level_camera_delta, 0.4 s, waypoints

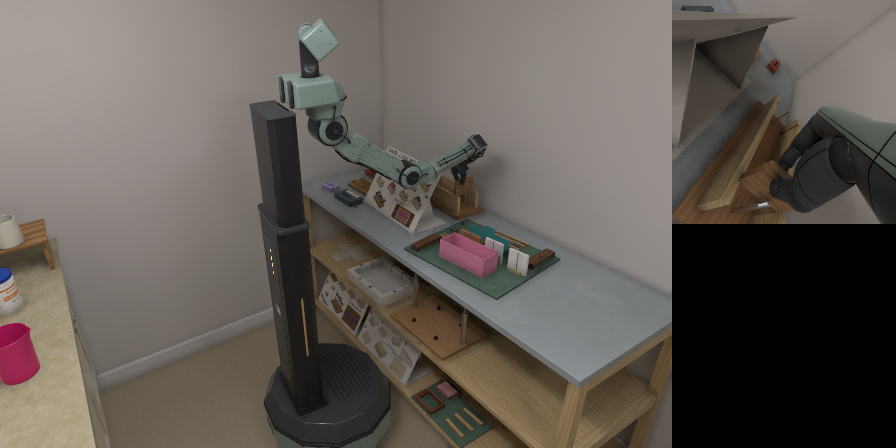R 525 911 2103, 19 97 15, -40 -7 92, 0, tips 20 41 148, 22 67 150, 8 54 76, -14 52 67. Base. Camera 1080, -2 47 88, 100 5 0

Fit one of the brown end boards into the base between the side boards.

R499522500t503514496i502485494m500499500r500500500 B500500500
